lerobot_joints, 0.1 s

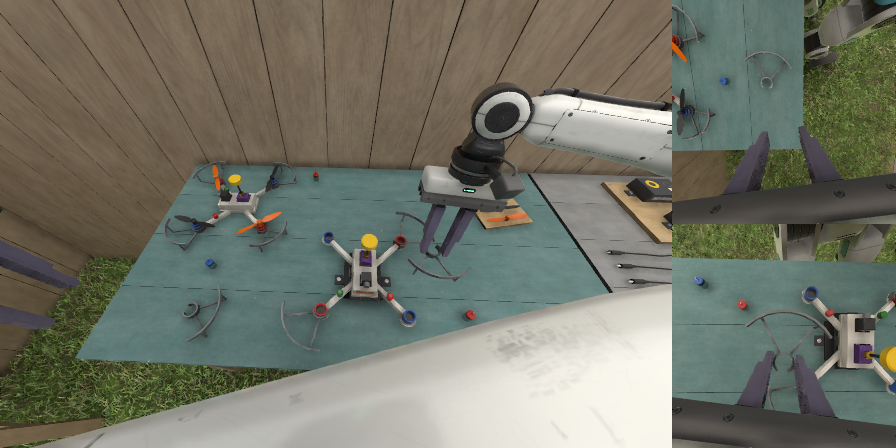R joints 84 68 -86 121 100 -93 -103, 326 -270 114, -21 9 -97, 40 92 0, 32. L joints 88 81 -71 126 100 -104 -52, 331 350 200, 0 0 -100, -99 14 0, 45. Torso joints 356. Base. Camera 142 -17 516, 58 -14 -80, -23 -97 0
{"right_j1.pos": 84.2, "right_j2.pos": 68.0, "right_j3.pos": -86.1, "right_j4.pos": 121.0, "right_j5.pos": 100.4, "right_j6.pos": -93.0, "right_j7.pos": -103.2, "right_grip.pos": 25, "left_j1.pos": 87.8, "left_j2.pos": 81.3, "left_j3.pos": -71.0, "left_j4.pos": 126.2, "left_j5.pos": 99.9, "left_j6.pos": -103.9, "left_j7.pos": -52.0, "left_grip.pos": 35, "t1.pos": 355.5, "forward.pos": 0.0, "left.pos": 0.0, "turn_left.pos": 0.0}

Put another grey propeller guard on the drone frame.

{"right_j1.pos": 84.2, "right_j2.pos": 62.2, "right_j3.pos": -87.0, "right_j4.pos": 130.5, "right_j5.pos": 99.7, "right_j6.pos": -94.6, "right_j7.pos": -108.7, "right_grip.pos": 16, "left_j1.pos": 87.9, "left_j2.pos": 81.3, "left_j3.pos": -70.8, "left_j4.pos": 126.1, "left_j5.pos": 100.1, "left_j6.pos": -104.2, "left_j7.pos": -52.0, "left_grip.pos": 35, "t1.pos": 354.1, "forward.pos": -0.1, "left.pos": 0.0, "turn_left.pos": 0.0}
